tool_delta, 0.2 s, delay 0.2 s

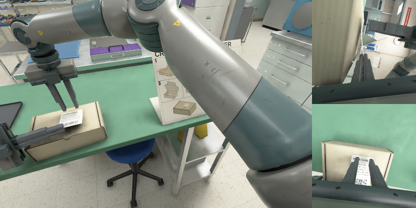R -320 377 427, 1 100 0, 92 0 40, 31. L -311 384 323, 87 4 50, -14 -94 31, 0. Base. Camera 487, 0 65 76, 100 0 0

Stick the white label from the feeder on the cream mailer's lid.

R500498529500500500500 L500499501500500500501 B500500500
